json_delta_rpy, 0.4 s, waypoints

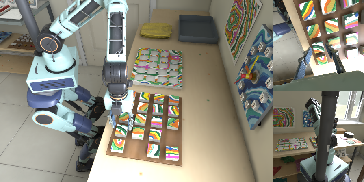R 291 -378 60, 0 1 -100, 94 -34 0, 58. Camera 270 -843 712, 13 70 -70, 98 -18 -1

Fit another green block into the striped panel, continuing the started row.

{"arm": {"position": {"x": -3.5, "y": -4.2, "z": -2.0}, "rotation": {"roll": -0.4, "pitch": 0.1, "yaw": 0.0}}}
